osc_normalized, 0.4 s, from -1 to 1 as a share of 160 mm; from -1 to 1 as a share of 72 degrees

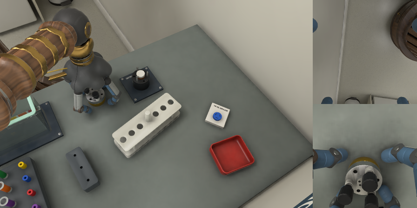R 484 -187 18, 0 0 -100, 30 95 0, 82, tips 0 -52 179, 50 0 179, 0 49 178, -51 0 179. L 467 357 110, 0 0 -100, 0 -100 0, 195, tips 0 110 179, 110 0 179, 0 -110 179, -110 0 179. Base. Camera 688 -595 688, -1 50 -86, 100 6 2

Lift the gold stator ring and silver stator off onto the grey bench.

[-0.002, -0.002, 0.052, 0.000, 0.000, 0.000, 0.08, 0.000, 0.024, -0.011, -0.016, -0.001, -0.005, 0.000, -0.014, -0.010, 0.021, -0.001, -0.005, 0.000, 0.000, 0.000, 0.000, 0.000, 0.000, -1.00, 0.000, 0.000, 0.000, 0.000, 0.000, 0.000, 0.000, 0.000, 0.000, 0.000, 0.000, 0.000, 0.000, 0.000, 0.000]
